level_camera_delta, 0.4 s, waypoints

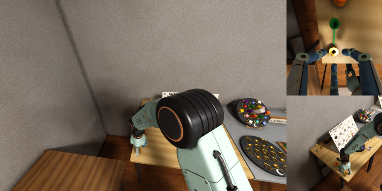R -29 685 331, 1 100 -1, 81 -2 -59, 47, tips 0 -31 147, 27 16 147, -27 16 147. Base. Camera 733, 0 61 79, 100 0 0

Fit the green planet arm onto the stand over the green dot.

R500531500500500500501i500500500m500500500 B500500500
